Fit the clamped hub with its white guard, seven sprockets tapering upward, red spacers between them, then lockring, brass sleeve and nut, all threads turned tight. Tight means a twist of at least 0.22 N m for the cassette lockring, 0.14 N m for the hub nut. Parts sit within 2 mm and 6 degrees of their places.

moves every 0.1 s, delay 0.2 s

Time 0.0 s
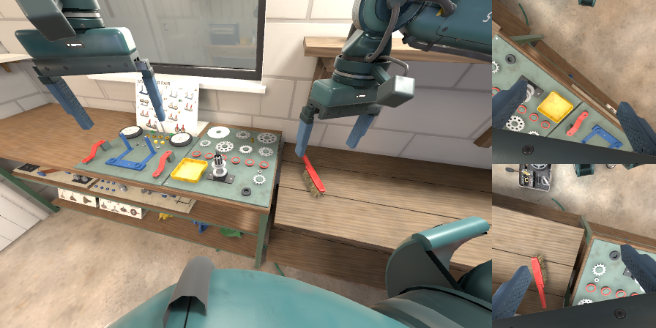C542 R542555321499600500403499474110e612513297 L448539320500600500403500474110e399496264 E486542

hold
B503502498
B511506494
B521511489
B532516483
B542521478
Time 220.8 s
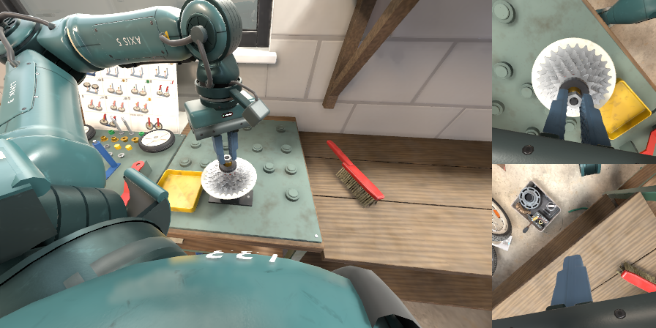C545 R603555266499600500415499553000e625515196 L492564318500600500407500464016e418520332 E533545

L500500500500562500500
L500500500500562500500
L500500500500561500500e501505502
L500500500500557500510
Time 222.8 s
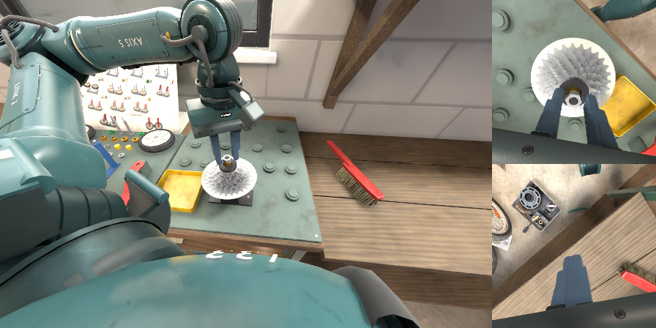C545 R603555266499600500415499553000e625515196 L491565318500600500412500452026e418521332 E533545

L500500500500438500500
L500499500500438500500
L500500500500439500500e499493496
L500500500501439500500
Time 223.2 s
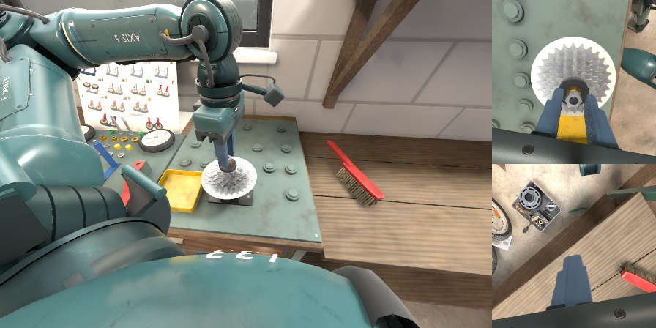C545 R603555266499600500415499553000e625515196 L491564317500600500483500401026e418517330 E533545

L500500500501438500500
L500500500500438500500e499493496
L500500500500438500500
L500500500501438500500
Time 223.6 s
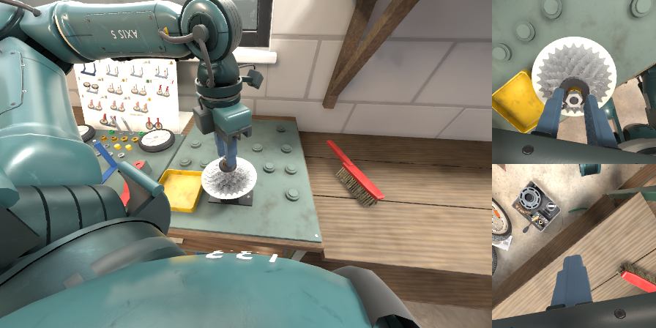C545 R603555266499600500415499553000e625515196 L491564318500600500566500425026e417515329 E533545

L500500500501439500500e499492496
L500500500500439500500
L500499500500438500500e499491495
L500500500500438500500
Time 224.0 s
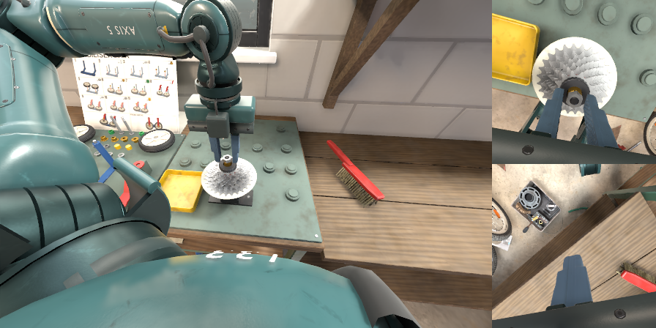C545 R603555267499600500415499553000e625515196 L491564318500600500600500505026e417512327 E533545

L501500500500443500481
L500500499500464500500e500493496
L500500500500486500500
hold
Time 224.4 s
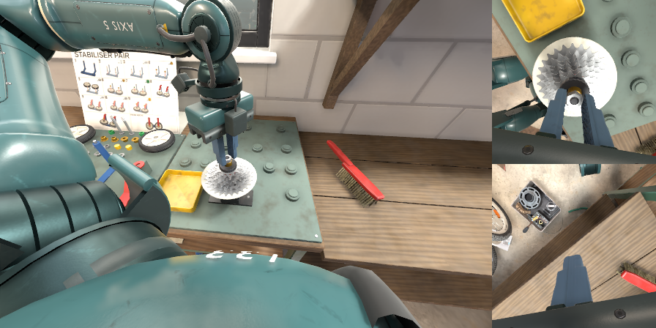C545 R603555266499600500415499553000e625515196 L492565318500600500563500577017e417509326 E533545

hold
hold
L500500500500525500500
L499500500500550500500
L499500500500561500500
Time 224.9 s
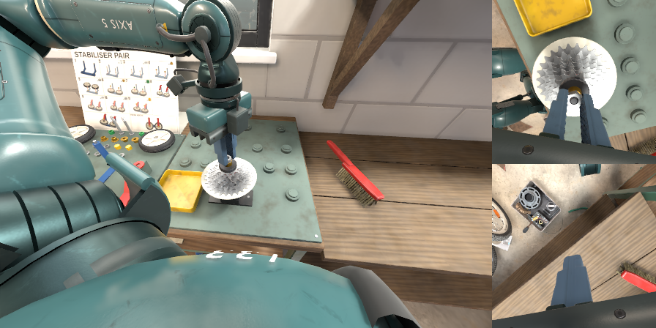C545 R603555266499600500415499553000e625515196 L492565318500600500559500581016e417508325 E533545

L500500500500562500500e501507504
L500500500500562500500
L500500500500562500500
L500500500500561500500e501506503
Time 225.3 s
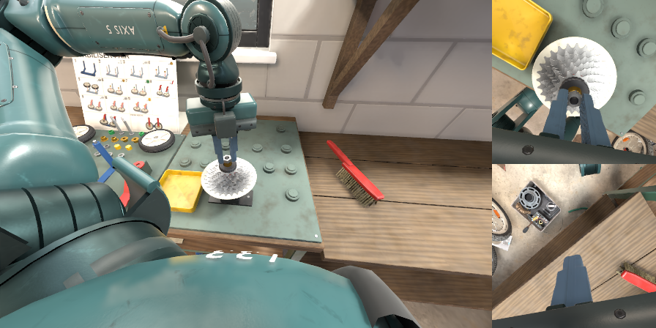C545 R603555266499600500415499553000e625515196 L491565317500600500599500514016e417512327 E533545

L500500500500561500500
L500500500500562500500
L500500500499562500500e501506503
L500500500499562500500
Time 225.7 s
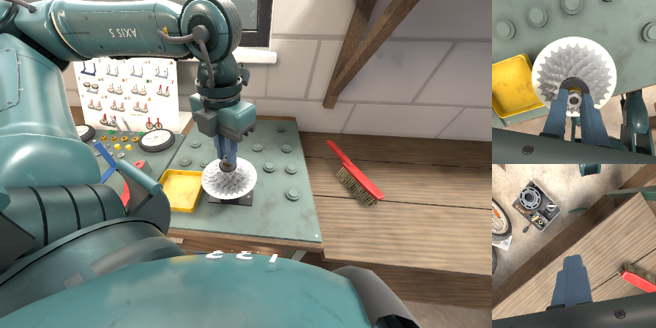C545 R603555266499600500415499553000e625515196 L492564318500600500573500432016e417514329 E533545

L500500500500562500500
L500500500500562500500e501505503
L500500499500561500500
L500500499500561500500
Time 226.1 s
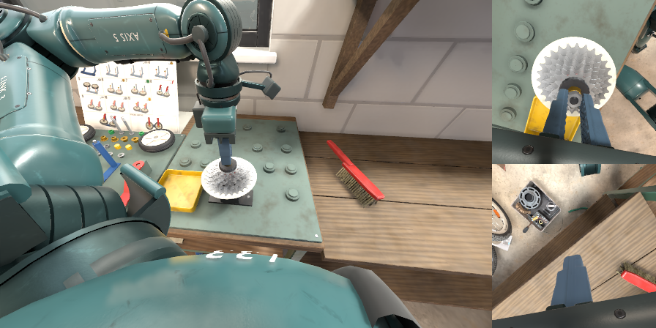C545 R603555266499600500415499553000e625515196 L491564318500600500492500400016e418517330 E533545

L500500499499562500500
L500500499499562501500e502503502
L500500499499562501500
L500500499500562501500
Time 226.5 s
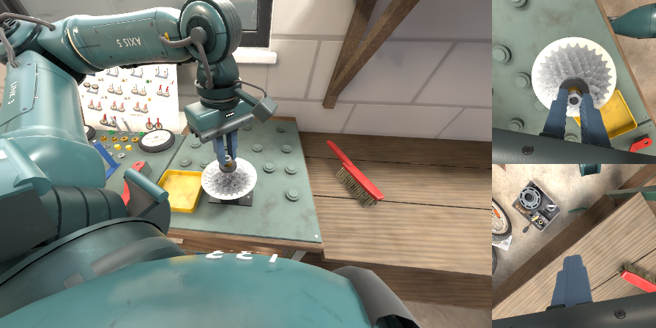C545 R603555266499600500415499553000e625515196 L491565318500600500417501444016e418520332 E533545

L500500499499562500500
L499500499499562500500e501504501
L499500499499559501500
L499500499500546501500
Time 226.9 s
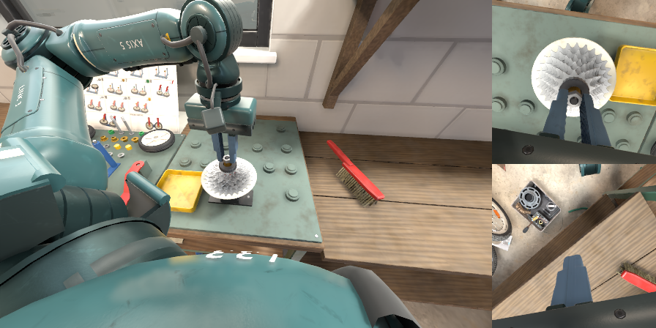C545 R603555266499600500415499553000e625515196 L492565318500600500409500541016e419523333 E533545

L499500499500533500500
L499500499500526500500
L499500499500523501500
L499500499500519501500
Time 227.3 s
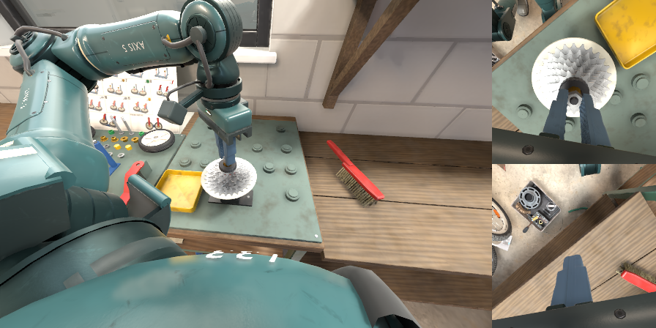C545 R603555266499600500415499553000e625515196 L492565318500600500445500584016e419524333 E533545

L499500500500515501510
L499500500500509500500
Le499497498
hold
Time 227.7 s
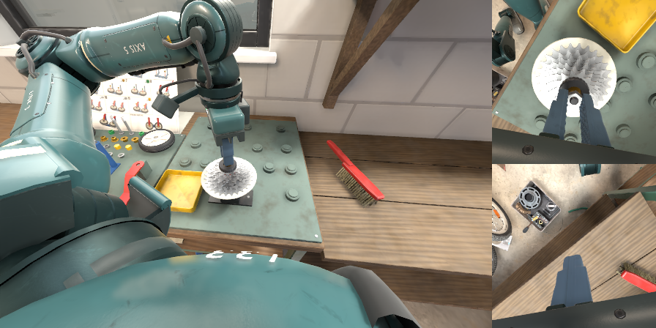C545 R603555266499600500415499553000e625515196 L492565318500600500471500596017e420525334 E533545

hold
hold
hold
hold
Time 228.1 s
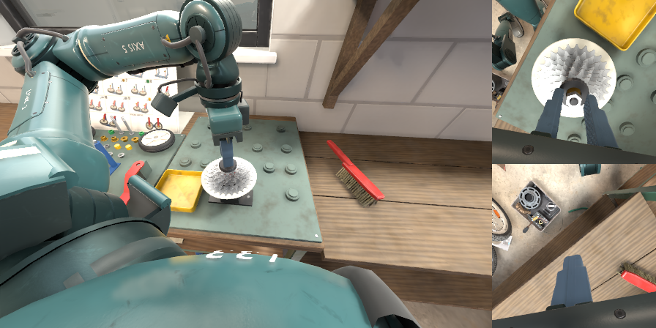C545 R603555266499600500415499553000e625515196 L491565318500600500473500596026e419524333 E533545

L500500500500475500500
L500500500500450500500
L500500500500439500500e499493497
L500500500500440500500
L500500499500447500500
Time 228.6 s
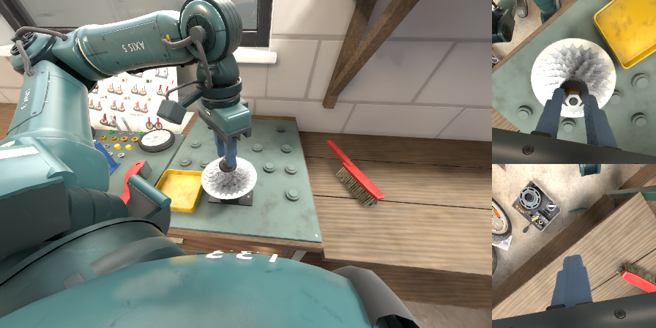C545 R603555266499600500415499553000e625515196 L491565318500600500434500575026e419524333 E533545

L500500499500457500481
L500500500500475500500
hold
hold
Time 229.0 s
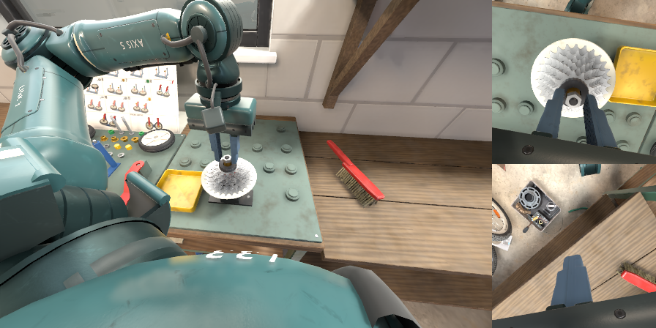C545 R603555266499600500415499553000e625515196 L491565317500600500401500514021e419522333 E533545

hold
hold
L500500500500509500500
L500500500500519500500e500499500
L500500500500524500500
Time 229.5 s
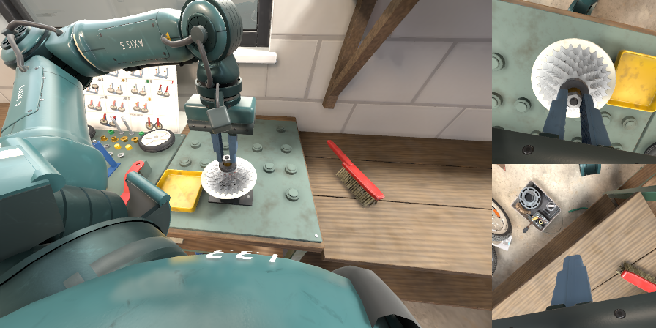C545 R603555267499600500415499553000e625515196 L491565317500600500401500512017e419522333 E533545

L500500500500523500500
R500500500 L500500500500494500500
hold
hold
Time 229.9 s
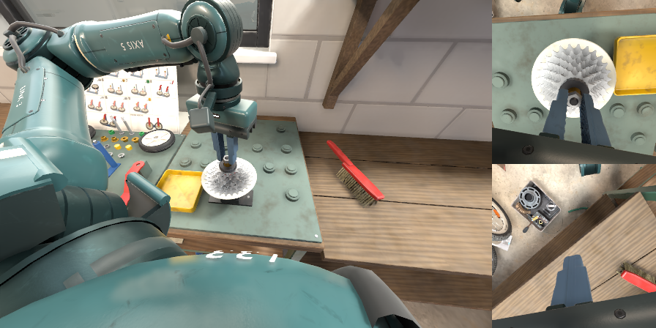C545 R603555267499600500415499553000e625515196 L492565317500600500408500540017e419522333 E533545

hold
hold
L500500500500511500500
L500500500500521500500
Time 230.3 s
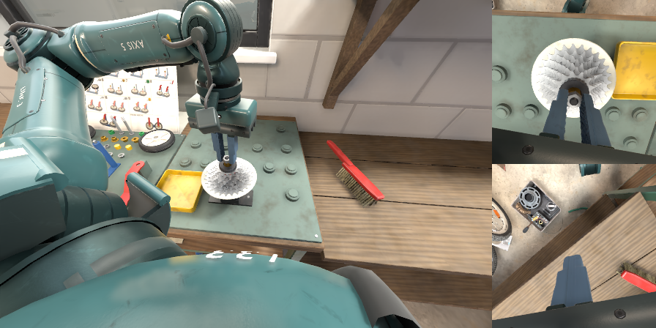C545 R603555267499600500415499553000e625515196 L492565317500600500404500528016e419522333 E533545

L500500500500517500500
hold
hold
L500500500500500500529
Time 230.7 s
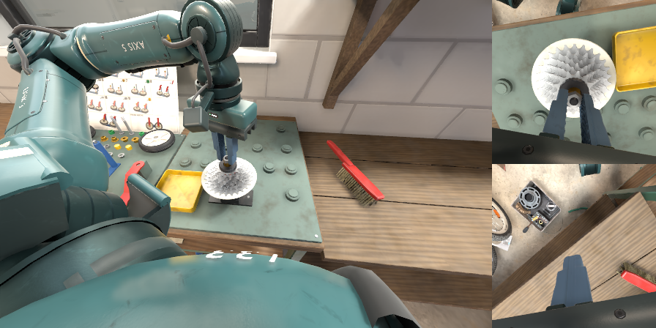C545 R603555267499600500415499553000e625515196 L492565317500600500411500546016e419523333 E533545

L500498500500499500500
L500489501500497500500
L500480503500494500500e501489497
L500475505500489500500
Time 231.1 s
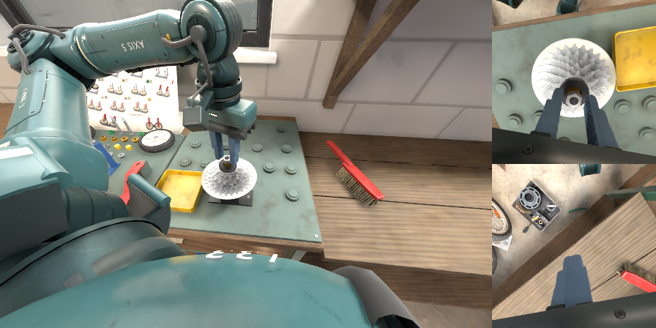C545 R603555267499600500415499553000e625515196 L491564317500600500411500545031e419523333 E533545

L499475508500485500500
L499476511500483500500
L499479514500482500500
L499481517500482500500
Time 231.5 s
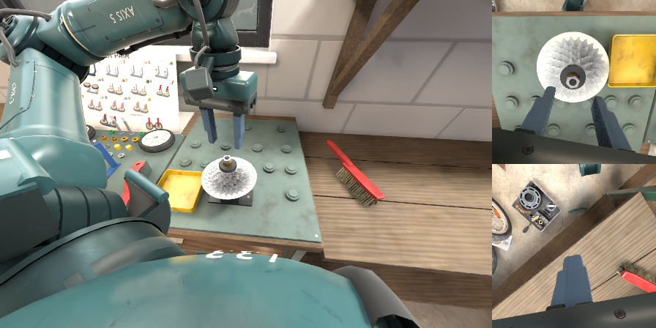C545 R603555267499600500415499553000e625515196 L491554320500600500404500529045e419519332 E533545

L499484519500483500500
L498487521500483500500
L498489523500482500500
L498491526500482501500e501496499
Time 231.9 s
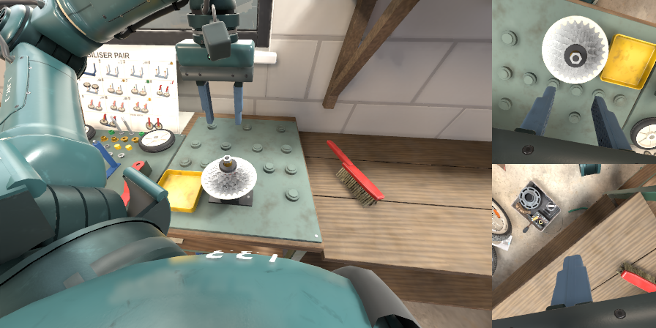C545 R603555267499600500415499553000e625515196 L491546327500600500400500503045e420517332 E533545

L499493527500484501500e503496500
L499496524501489500500e502498500
L499499520501494500500
L499500512500497500500
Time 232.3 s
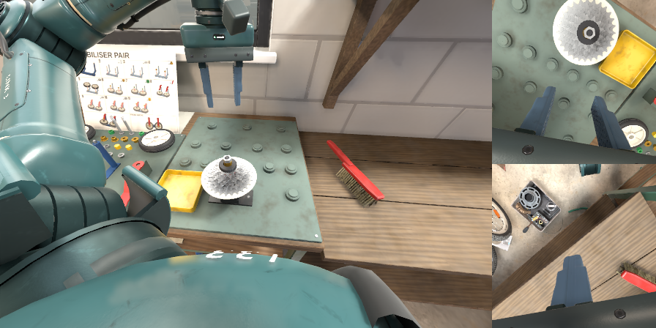C545 R603555266499600500415499553000e625515196 L490542338500600499402500479045e420516331 E533545

L500500504500499500500
hold
hold
hold
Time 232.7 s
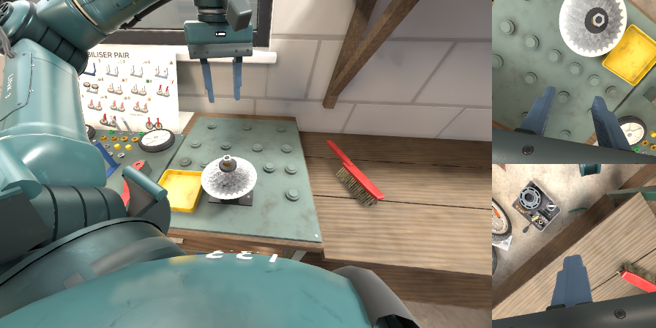C545 R603555267499600500415499553000e625515196 L490542342500600499403500475045e421516332 E533545

hold
hold
hold
hold
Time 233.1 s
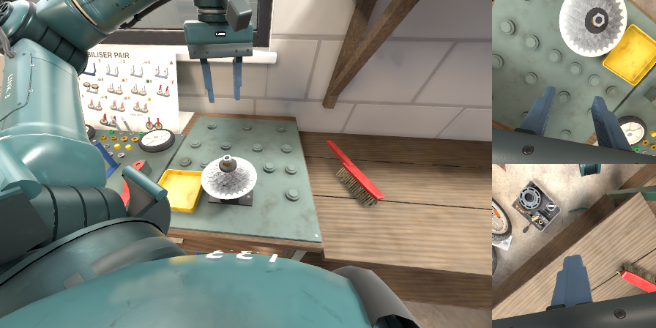C545 R603555267499600500415499553000e625515196 L490542342500600500403500475045e421516332 E533545

hold
hold
hold
hold
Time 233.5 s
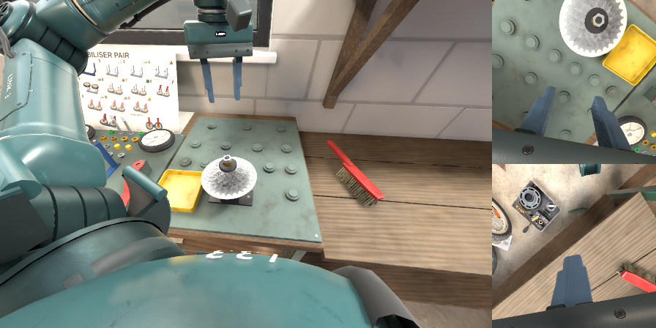C545 R603555267499600500415499553000e625515196 L490542342500600500403500475045e421516332 E533545

done
